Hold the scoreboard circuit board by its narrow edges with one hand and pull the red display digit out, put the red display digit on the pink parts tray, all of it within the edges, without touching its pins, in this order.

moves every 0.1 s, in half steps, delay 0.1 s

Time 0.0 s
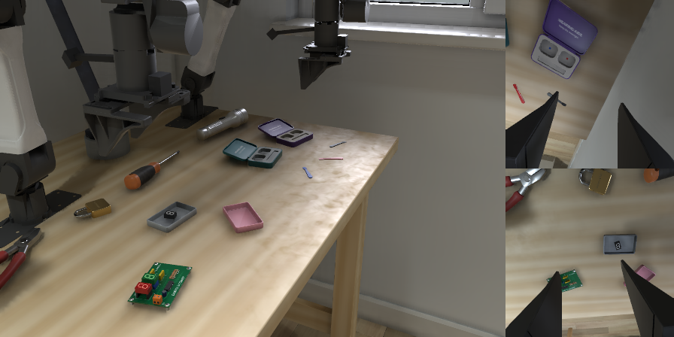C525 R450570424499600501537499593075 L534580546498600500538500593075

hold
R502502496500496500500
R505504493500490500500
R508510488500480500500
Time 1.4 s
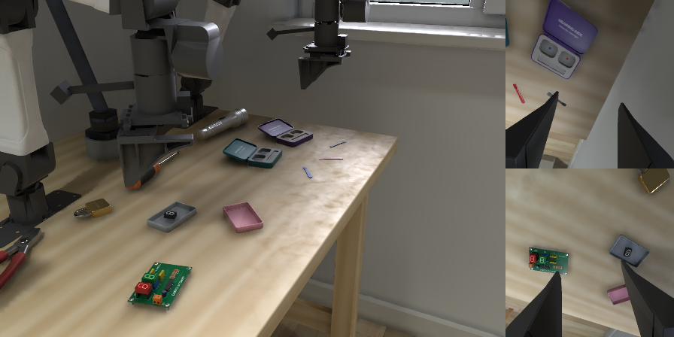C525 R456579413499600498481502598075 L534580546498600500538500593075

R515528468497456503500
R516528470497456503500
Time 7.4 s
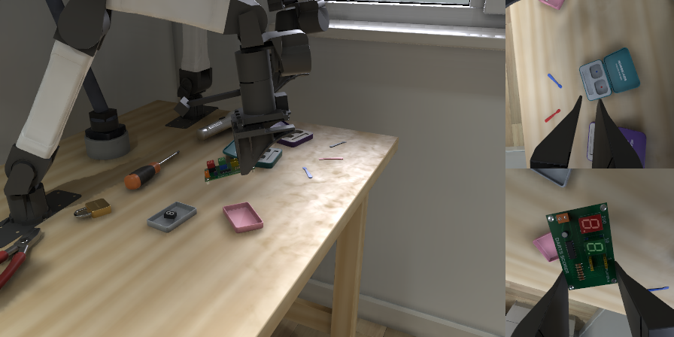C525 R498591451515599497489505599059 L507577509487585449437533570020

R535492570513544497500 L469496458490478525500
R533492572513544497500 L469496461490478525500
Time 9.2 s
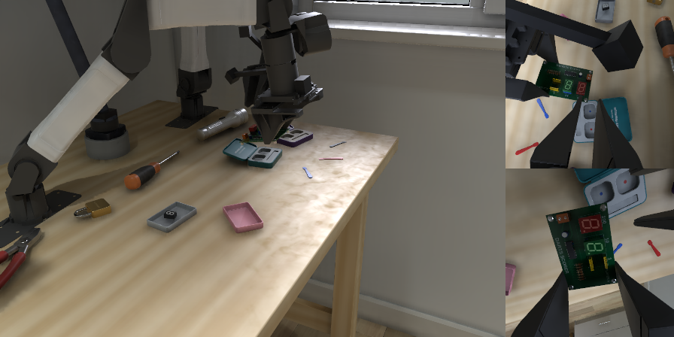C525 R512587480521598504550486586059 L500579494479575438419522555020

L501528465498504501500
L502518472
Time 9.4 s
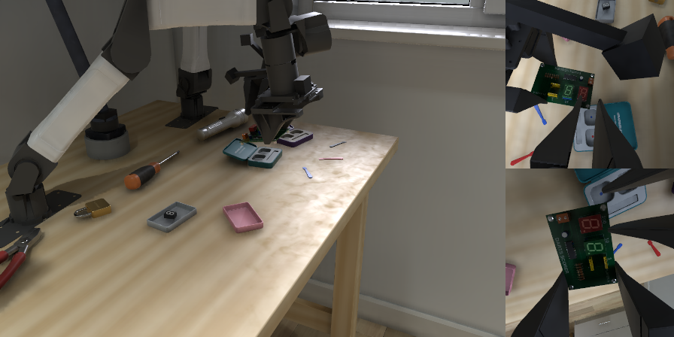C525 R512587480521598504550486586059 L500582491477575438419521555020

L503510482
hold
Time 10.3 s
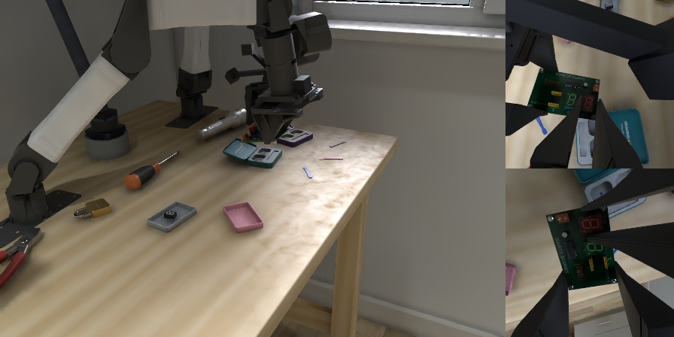C525 R512587480521598504550486586059 L500586488477574437420522556020

hold
hold
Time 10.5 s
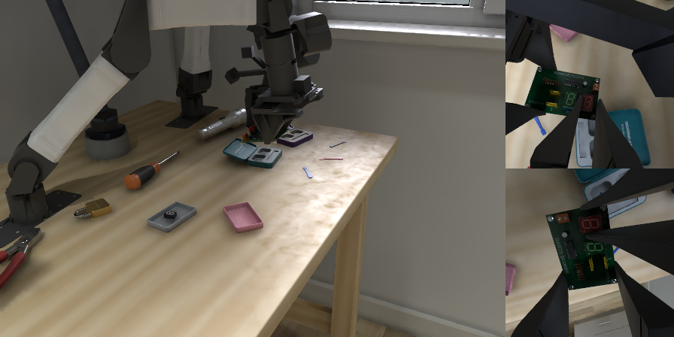C525 R512587480521598504550486586059 L501587488477575437420522556020

hold
L498506501501500502488
hold
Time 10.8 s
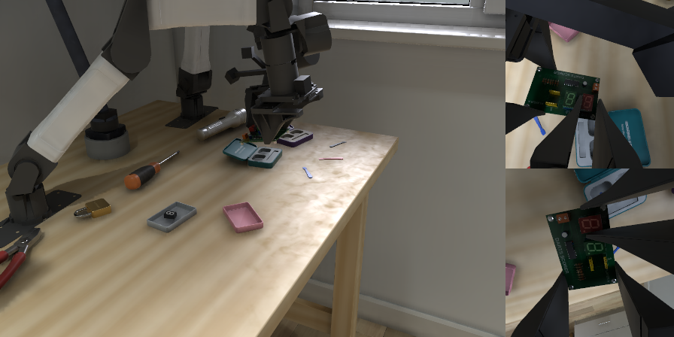C525 R512587480521598504550486586059 L500587488477575438420522556020

hold
hold
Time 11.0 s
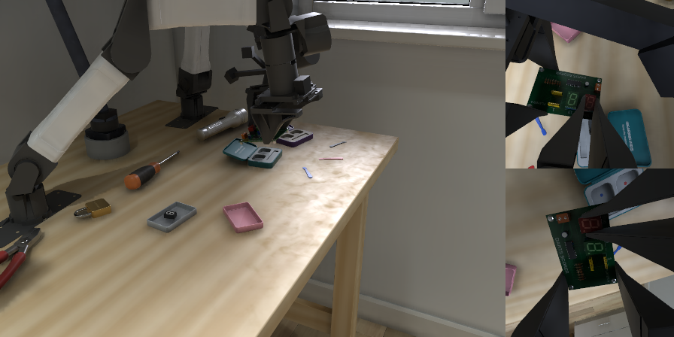C525 R512587480520598504550486586059 L501587487477574437420522556012

R506506500500502500500 L497500500500502500500
R512516495496502498500 L493484492499502498500
R514522495495502497500 L492474488497502497500
R519524491 L490466485498502494500
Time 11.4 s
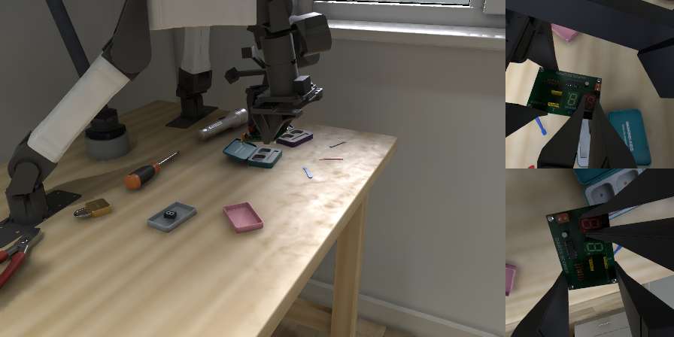C525 R512588480520598504550486586059 L500587487477575438420522556012

R518524493495502497500 L488460486487506498500
L488458489471510509500
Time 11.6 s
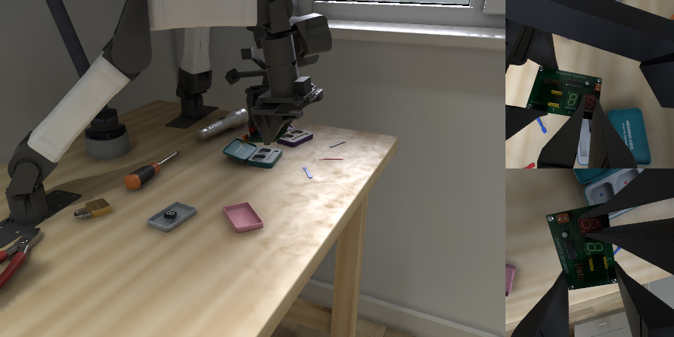C525 R512588479520598504550486586059 L501587487479577440420522556012

L488458489462514517500
L485456489460514519500
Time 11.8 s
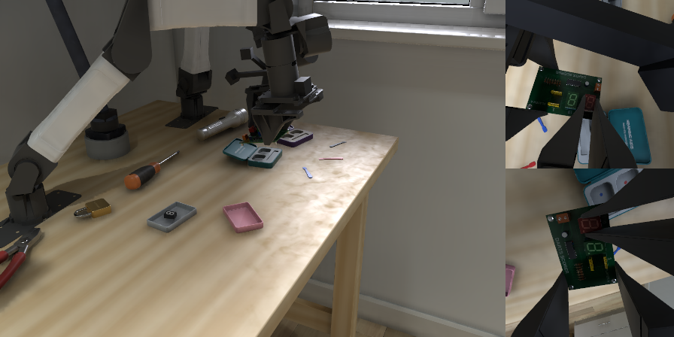C525 R512588479520598504550486586059 L501587488479576439420522556012

L485458489474510510500
L485460486493504495500
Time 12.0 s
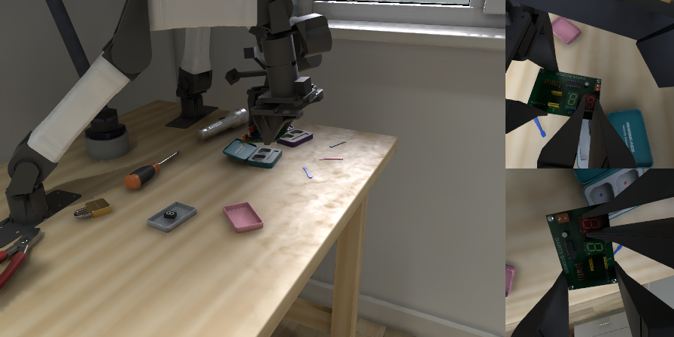C525 R512588479520598504550486586059 L501587488474570434420522556012

L488462486504502489500
L488464484507500486500
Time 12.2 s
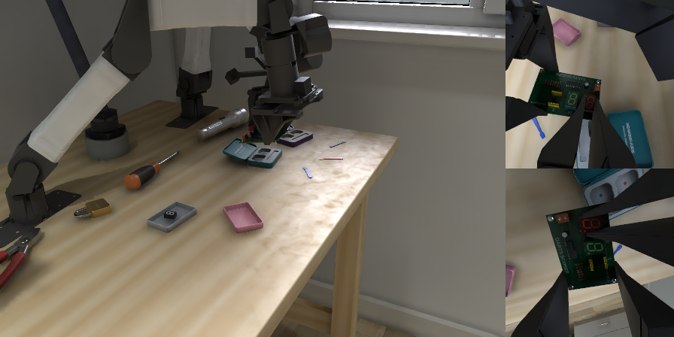C525 R512588479520598504550486585059 L501587488474571434420523556012

L490464485495504497500
L489462488474510510500
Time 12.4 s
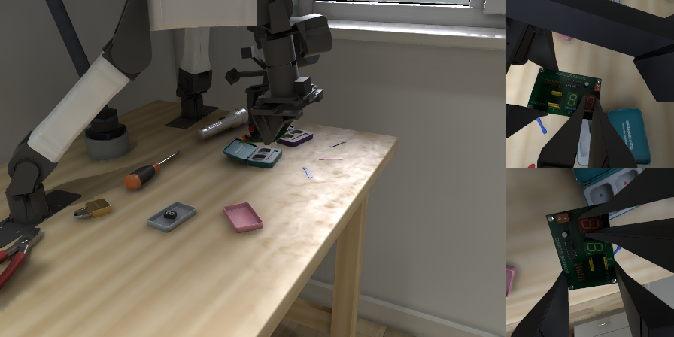C525 R512588479520598504550486585059 L500587487478576439420522556012

L488462489463512516500
L485460489462514517500
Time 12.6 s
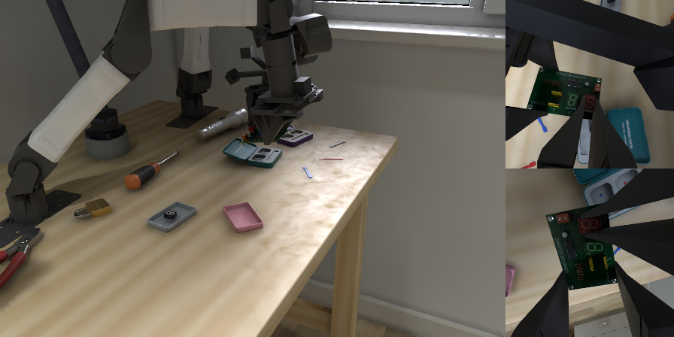C525 R512588479520598504550486585059 L501587488478576438420522556012

L488466489475510511500
L493486492497504500500
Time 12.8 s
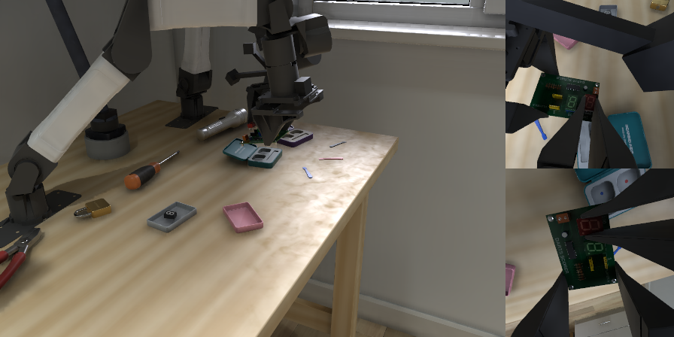C525 R513588479521598503550487586059 L500584487473567431421524556012

L499496496508498493500
R507516496496502501500
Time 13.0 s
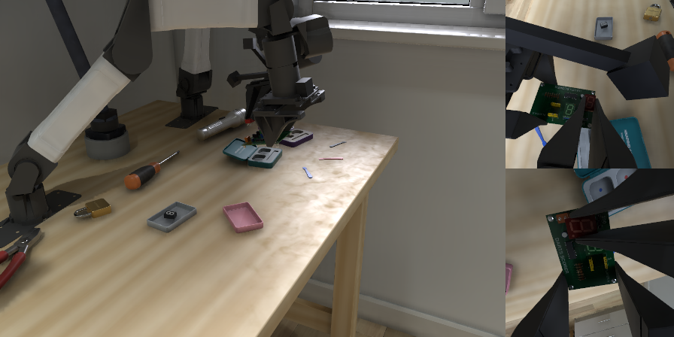C525 R514589479522598502550487586059 L499582486471566430421525557012

hold
R506512495
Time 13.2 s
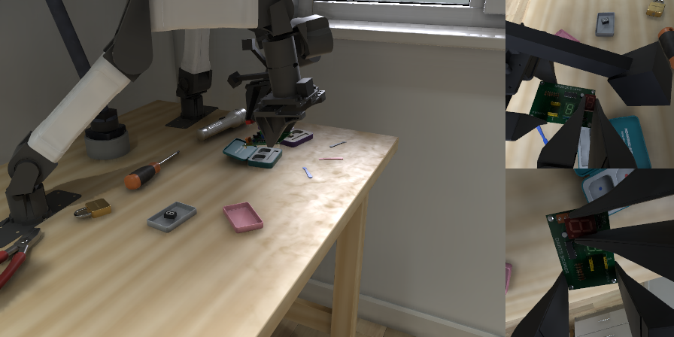C525 R514589479522598502550487586059 L499583486473568432421524557012

hold
hold
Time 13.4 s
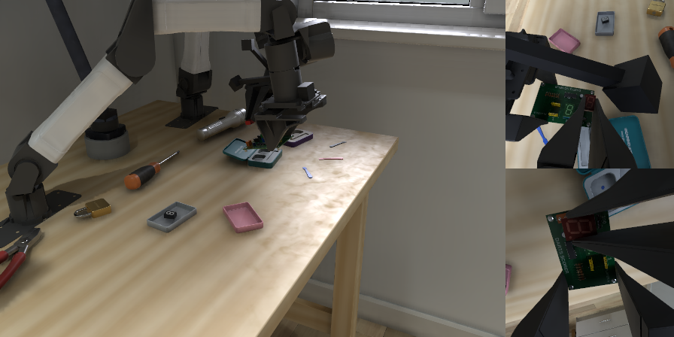C525 R514591478521598501551489585059 L499583486473568432421524557012

R501502489499498498500
R498502473497494500500
R485504455494484500500
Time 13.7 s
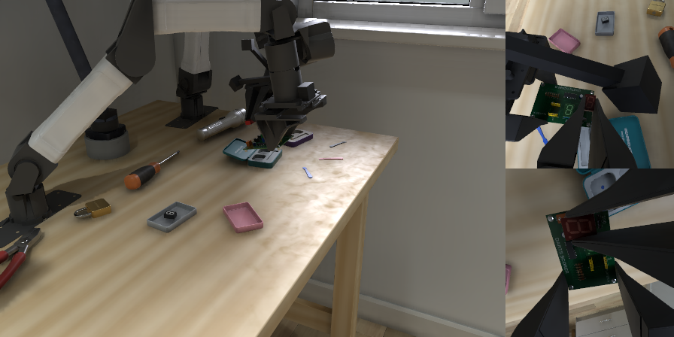C525 R514591478521598501550488586059 L499583486473568432421524557012

R477500440490476501500
R469498431489466502500
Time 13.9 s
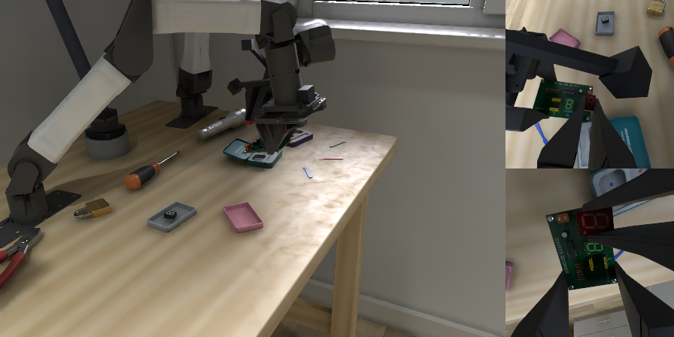C525 R513592475520598500547490588059 L499583486473568432421524557012

R468496433489460502500
R465498432487456503500
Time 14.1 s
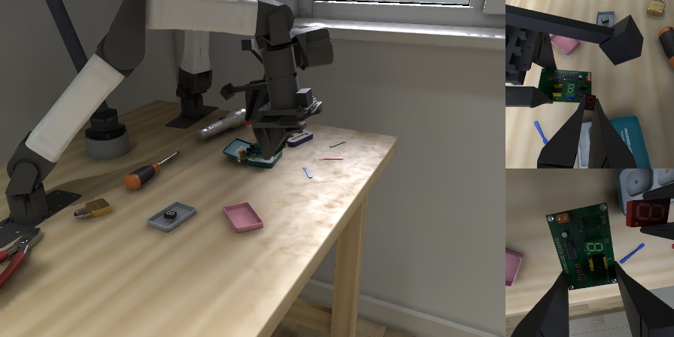C525 R511592469520598499539493592059 L499583486473568432421524557012

R465502432487456503500
R465502432486456505500
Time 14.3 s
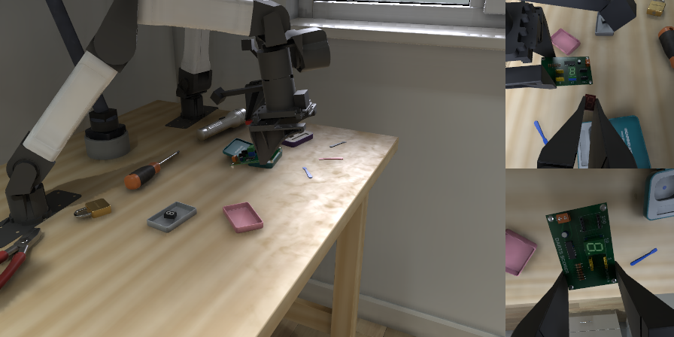C525 R508592464519598498527497596059 L499583486473568432421524557012

R464502431487456506500
R464500431488454505500
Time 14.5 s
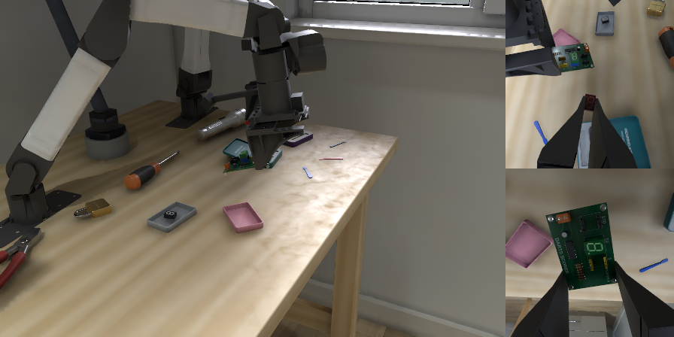C525 R505593458518598496514502599059 L499583486473568432421524557012

R464500431490454506500
R464500431490454506500
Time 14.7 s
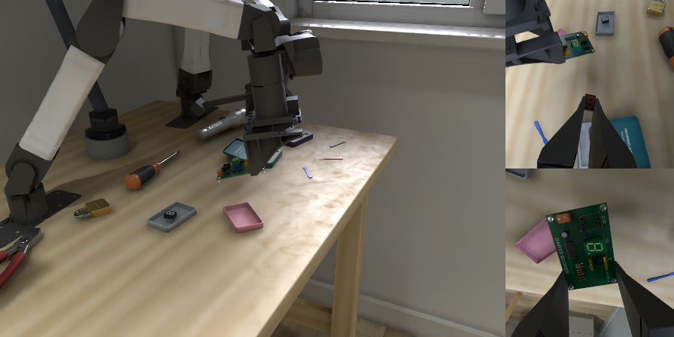C525 R502593452516599495501505600059 L499583486473568432421524557012

R462500432490454506500
R462500432490454506500 L500494503
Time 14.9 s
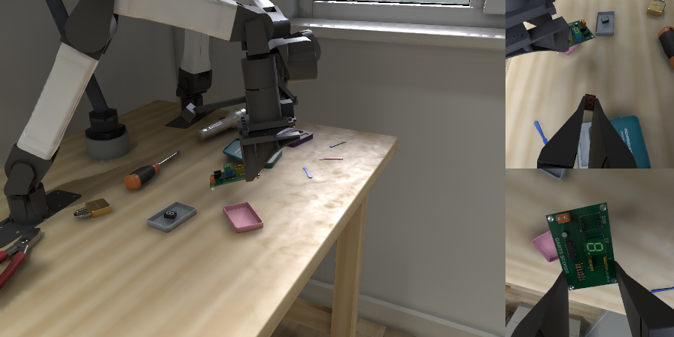C525 R499594446515599494487508599059 L499583486473568432421524557012

R463500434488454508500 L500496503502502499500
R465502432491456508500 L497502479506504498500
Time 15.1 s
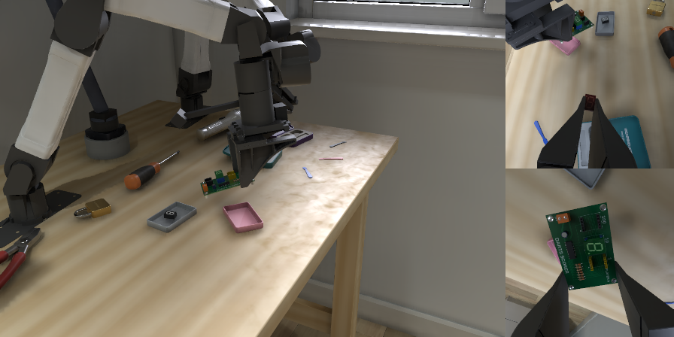C525 R495594440513599493473510596059 L499583486473568432421525556012

R465504432492456509500 L498506449510506496500
R462502432492456509500 L496514413513510497500
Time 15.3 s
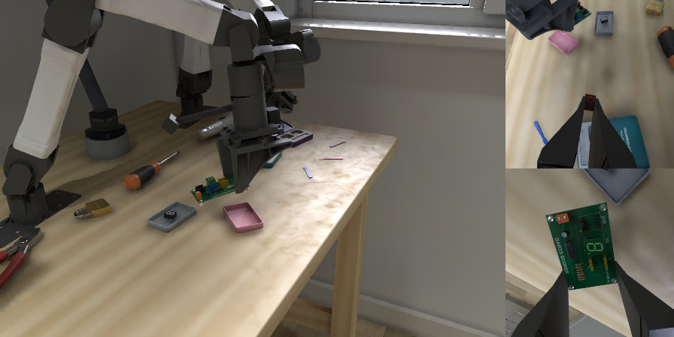C525 R492594435512599492460512591059 L499583486472569433422524558012

R461502433492454509500 L492520390517510498500
R461500433492454509500 L487526376519510497500
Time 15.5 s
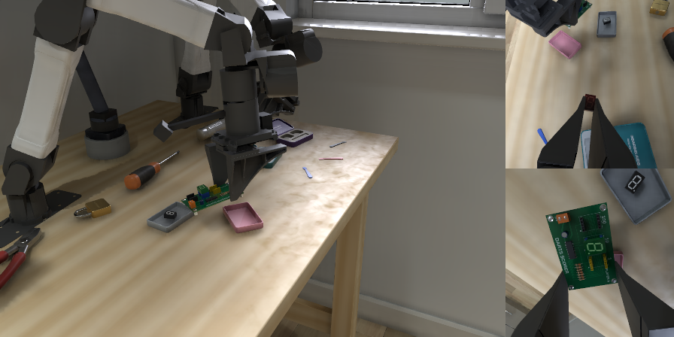C525 R489595429510599491448513584059 L499583479472572436424524560012

R462500432492454509500 L485526370520510496500
R462502429495454510500 L482526367519512494500
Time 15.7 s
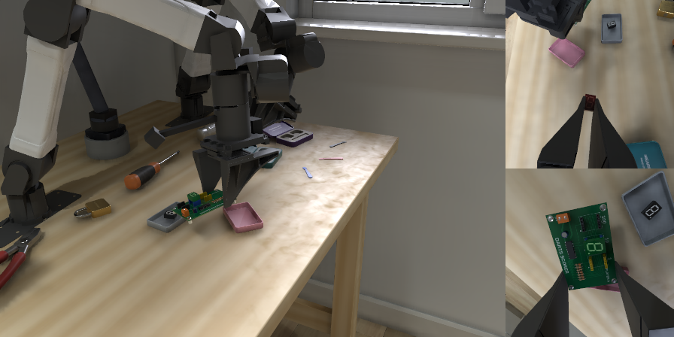C525 R486595424508599490436513576059 L499585469471575441426521563012

R461504428495454510500 L482528370517512496500
R460504429495454510500 L480540382516510494500
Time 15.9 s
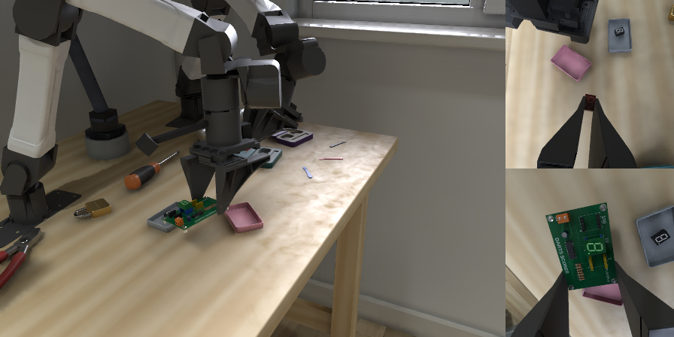C525 R483595418506599490426512566059 L498587457470579446428519567012

R459502432496454511500 L480550401514508495500
R458502433498454510500 L482552428513506497500
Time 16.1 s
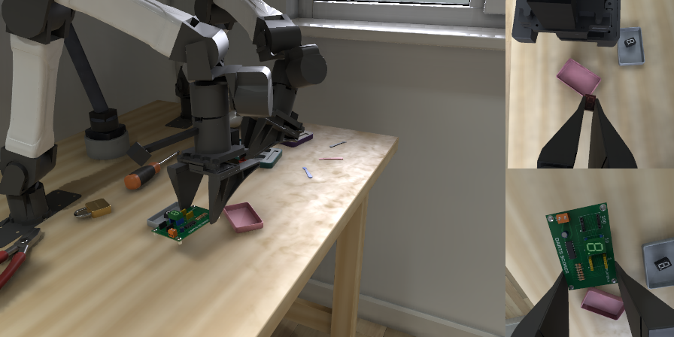C525 R479596411505599489417510555059 L497589446470581450431517570012

R461502433498456510500 L488544452509504498500
R463510437498458510500 L493526474
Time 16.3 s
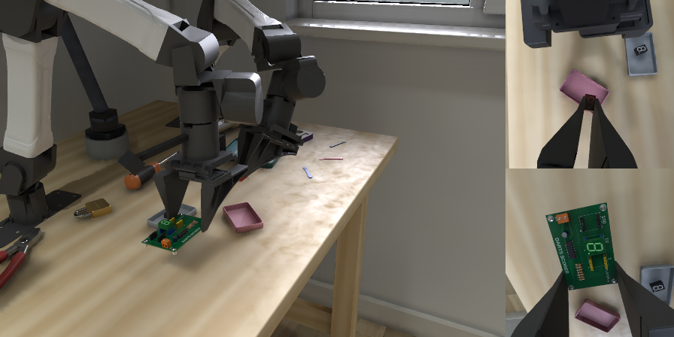C525 R476596406503599489410507544059 L495593439470584454432515572012

R470520444499462508500
R477540462500474506500
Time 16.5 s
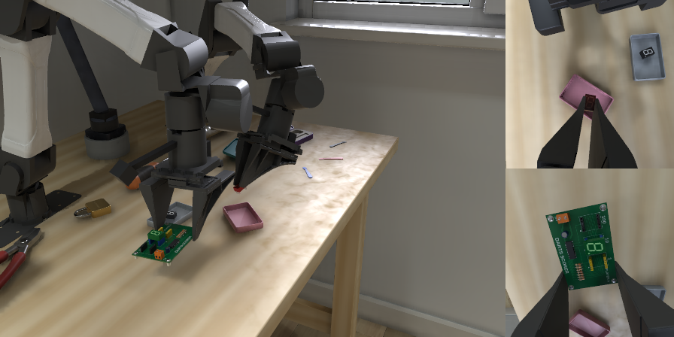C525 R473597400501599489405505532059 L494595437470584455433515573012

R485554476500484503500
R492558488
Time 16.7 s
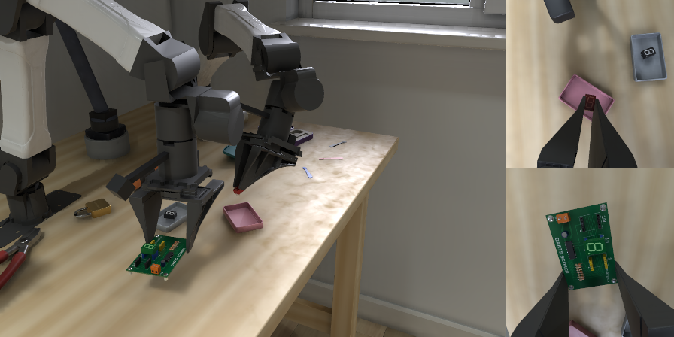C525 R471600396500599489403502522059 L495596436470584455433515573012

R496552493
R497540497
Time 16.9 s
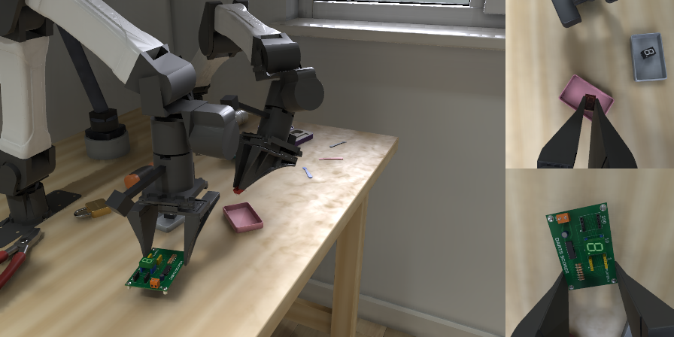C525 R470605395500599489402502520059 L495596436470584455433515573012

R497526497
hold
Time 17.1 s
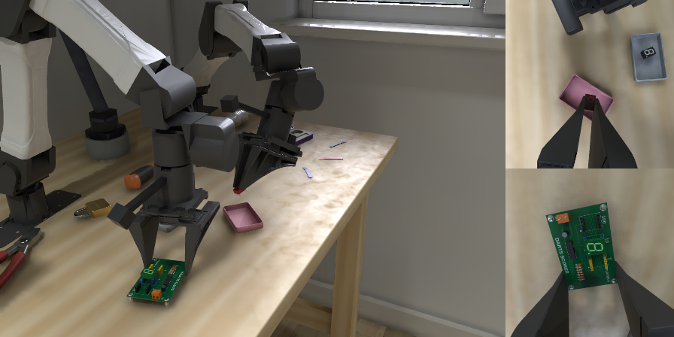C525 R470608395500599489402503519059 L495596436470584455433515573012

R499508498
hold
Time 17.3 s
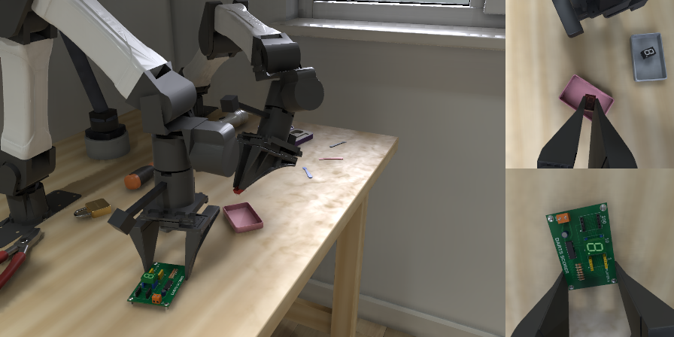C525 R470610395500599489402503519059 L495596436470584455433515573012

hold
R499506498498500501516 L497516497
L497524497501502502500
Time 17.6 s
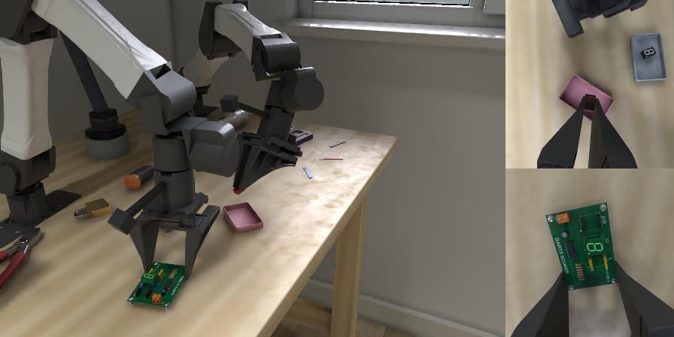C525 R470610395500599489402503519059 L494595436470584455433515573012

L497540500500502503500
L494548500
